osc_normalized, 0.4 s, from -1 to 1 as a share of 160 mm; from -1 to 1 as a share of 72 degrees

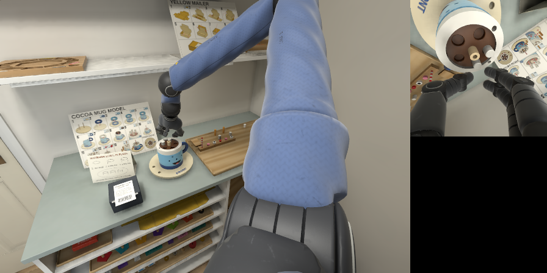R 663 -681 184, 44 -38 -82, 88 35 31, 20, tips 0 -22 177, 15 21 178, -15 21 178. Base. Head -60 32. Camera 100 -87 663, 43 -73 -53, -86 -51 0

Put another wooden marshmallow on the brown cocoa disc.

[0.001, 0.003, 0.006, 0.000, 0.000, 0.000, 0.73, 0.000, 0.000, 0.000, 0.000, 0.000, 0.000, 0.000, 0.000, 0.000, 0.000, 0.000, 0.000, 0.000, 0.000]
